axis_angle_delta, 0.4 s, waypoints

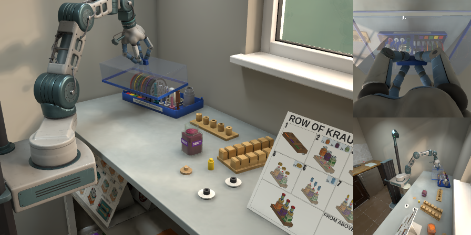R 610 361 246, 31 5 -95, 54 81 22, 26, tips 0 -22 156, 22 0 156, 0 23 156, -23 0 157. Base. Camera -302 -1128 701, 55 74 -39, 80 -60 -1

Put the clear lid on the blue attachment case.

position: 6.4 1.2 -0.9; rotation: 0.13 -0.99 0.07 2.5; gripper: 1.1; thumb: 0.0 1.6 -0.7; index: -2.4 0.0 -1.3; middle: 0.0 -2.5 -1.3; ring: 2.5 0.0 -1.3
base: 0.0 0.0 0.0
